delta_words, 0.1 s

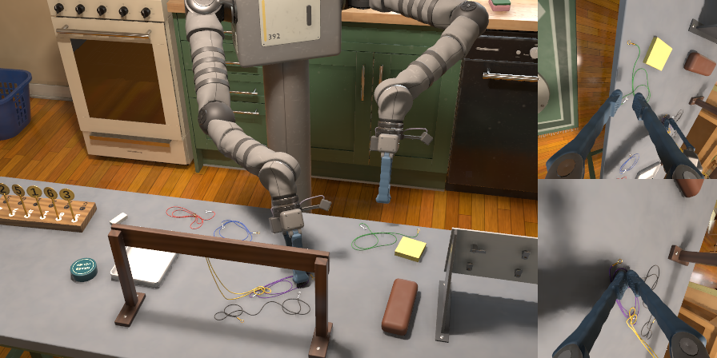R 14 1128 1122, 15 82 -55, 22 -57 -79, 0. L 236 1067 1337, -11 88 -45, -21 -47 -86, 20. Camera 1965, -3 60 80, 100 5 0

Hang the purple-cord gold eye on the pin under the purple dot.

R right 11 down 3 near 3 ccw 1 L right 0
